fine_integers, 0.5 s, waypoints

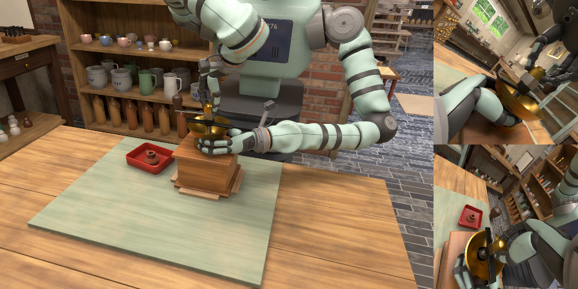R 460 -48 213, 0 0 -100, -72 -69 0, 18, tips 13 24 104, 21 56 105, 5 53 104. L 464 -55 134, -9 -100 -1, -100 9 -1, 50, tips 13 -9 105, 17 -70 105, 4 -74 105. Base. Camera 1073 136 488, -83 -23 -51, -27 96 2
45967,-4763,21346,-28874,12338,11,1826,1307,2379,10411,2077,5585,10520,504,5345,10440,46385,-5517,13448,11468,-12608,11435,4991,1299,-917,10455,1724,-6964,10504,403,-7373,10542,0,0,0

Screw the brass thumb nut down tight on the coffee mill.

46079,-4807,21323,-18306,25597,-17,357,1519,3511,10140,1860,4776,10334,502,5001,10337,46367,-5537,13491,11462,-12612,11438,3491,1325,-1609,10417,1879,-6644,10506,281,-6918,10501,1,-2,-3
